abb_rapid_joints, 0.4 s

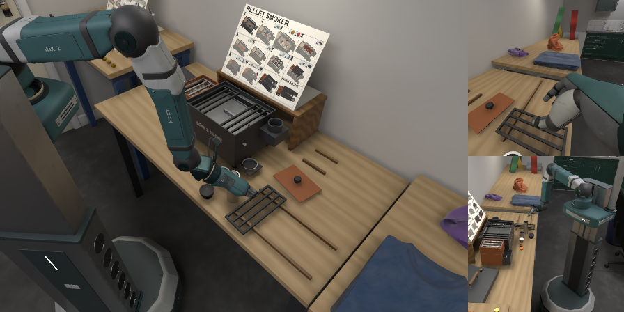R joints 93 72 103 -47 54, 65 -587 903, 47 -44 -77, -69 -73 0, 25, tips 16 19 124, 15 75 125, 6 43 74. Torso joints 849. Base. Camera -554 -568 1658, 71 4 -70, 6 -100 1
MoveAbsJ [93.0,71.8,102.6,-46.6,54.1], vmax, fine, tool0;
g_MoveTo 25.2;
Set_thumb [15.6,18.8,124.5];
Set_index [15.2,74.7,125.1];
Set_middle [6.3,43.3,74.3];
Set_torso [849.0];
Set_base [0.0,0.0,0.0];

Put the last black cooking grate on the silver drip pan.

MoveAbsJ [91.0,87.6,86.2,-49.9,59.4], vmax, fine, tool0;
g_MoveTo 24.9;
Set_thumb [15.4,18.9,124.5];
Set_index [14.8,74.1,125.1];
Set_middle [6.3,43.3,74.5];
Set_base [-0.1,0.0,0.0];
